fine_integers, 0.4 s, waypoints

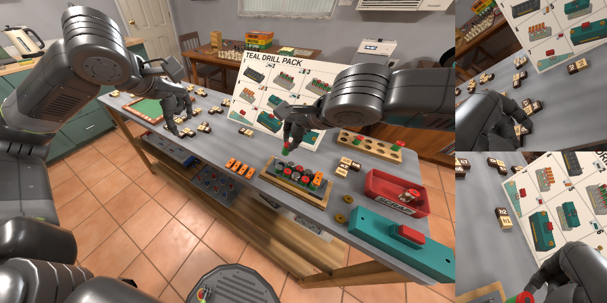R 491 -32 101, 0 0 -100, 92 38 0, 8, tips 15 30 124, 15 61 126, 7 45 63, -10 42 56, -22 42 51. L 421 261 170, 0 -1 -100, -100 1 0, 39, tips 15 -9 124, 15 -84 125, 6 -43 74, -10 -40 66, -21 -39 60. Base. Head 18 40. Camera 135 28 416, 64 24 -73, 31 -95 -4
49095,-3222,10144,17466,26104,-4,798,1542,3004,12427,1533,6127,12584,694,4478,6292,-1035,4204,5618,-2202,4209,5083,42138,26120,17002,22111,-22268,118,3915,1541,-943,12445,1540,-8373,12548,624,-4345,7402,-1005,-4001,6600,-2128,-3886,5995,0,0,0,3145,6997

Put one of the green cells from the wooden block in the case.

49090,-3186,8622,17431,26139,7,0,1727,4766,11849,1838,4318,11956,688,4425,6352,-1008,4186,5646,-2151,4168,5103,42143,26069,17007,22109,-22272,115,3903,1607,-1003,12443,1545,-8351,12550,625,-4355,7390,-1012,-3963,6568,-2098,-3876,5988,14,22,4,3138,6996
